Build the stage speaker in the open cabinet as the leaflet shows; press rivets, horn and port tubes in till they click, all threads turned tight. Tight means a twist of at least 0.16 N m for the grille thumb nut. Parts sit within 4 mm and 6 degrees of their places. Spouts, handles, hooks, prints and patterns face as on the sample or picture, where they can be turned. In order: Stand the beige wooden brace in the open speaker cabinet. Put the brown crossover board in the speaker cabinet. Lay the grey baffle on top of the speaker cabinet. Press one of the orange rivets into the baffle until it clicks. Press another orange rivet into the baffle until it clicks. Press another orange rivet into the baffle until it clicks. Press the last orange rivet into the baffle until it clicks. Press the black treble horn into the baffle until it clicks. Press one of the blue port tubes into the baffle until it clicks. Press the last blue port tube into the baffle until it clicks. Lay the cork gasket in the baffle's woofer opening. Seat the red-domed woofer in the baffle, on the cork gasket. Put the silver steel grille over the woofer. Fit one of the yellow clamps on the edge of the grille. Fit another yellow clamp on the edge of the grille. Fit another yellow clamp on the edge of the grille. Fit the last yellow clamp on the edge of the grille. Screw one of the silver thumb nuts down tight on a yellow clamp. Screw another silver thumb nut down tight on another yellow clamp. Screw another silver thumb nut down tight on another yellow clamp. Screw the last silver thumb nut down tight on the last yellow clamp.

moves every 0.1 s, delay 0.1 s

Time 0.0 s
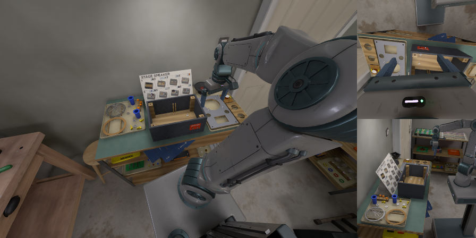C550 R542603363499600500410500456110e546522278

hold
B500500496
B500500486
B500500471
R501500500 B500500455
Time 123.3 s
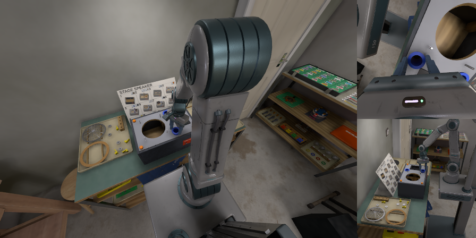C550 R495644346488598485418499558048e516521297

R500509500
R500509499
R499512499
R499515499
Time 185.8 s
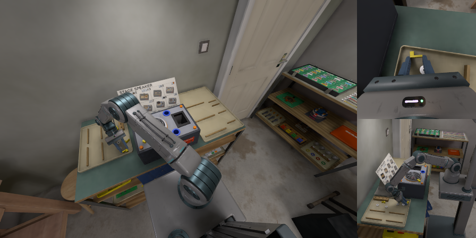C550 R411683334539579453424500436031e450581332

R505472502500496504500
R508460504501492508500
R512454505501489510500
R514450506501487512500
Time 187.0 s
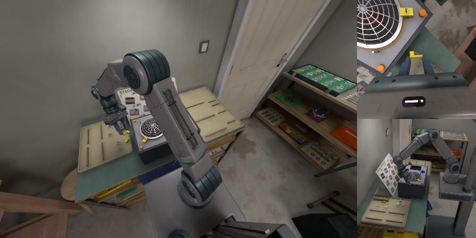C550 R426635341516593468469474408031e485537321

R515475507498486514500
R515479507497486514500
R514482507497486514500
R513485507497485514500
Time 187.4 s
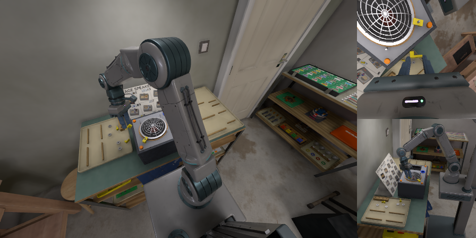C550 R432626344504594467494467406031e496531318

R512487507497485514500
R512490508497486514500
R511493508496486514500
R510496509496486513500
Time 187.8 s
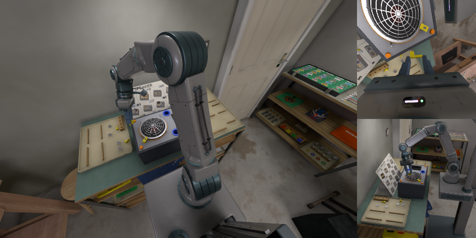C550 R437621347492593463520465408031e504529317

R509498509496485513500
R508500510496485514500
R507501510496485514500
R506503510496486514500
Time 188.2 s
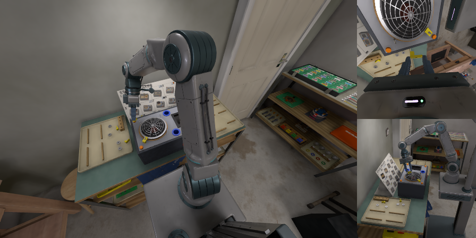C550 R441620351483588455545466417031e508531323

R505505511496486514500
R504507511496486514500
R503508512496485513500
R502509512496485513500
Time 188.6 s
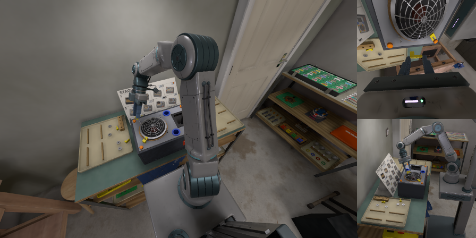C550 R443622355476581446567473431031e511536331

R502510512495486514500
R501511513495487514500
R500512513495487514500
R499514513496487514500
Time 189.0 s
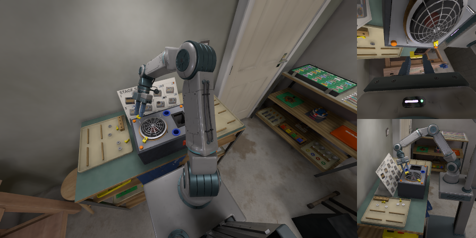C550 R443626360473572436583484447031e513545343

R499515512496487514500
R499515510496490511500
R499515508497493508500
R499512504499496505500
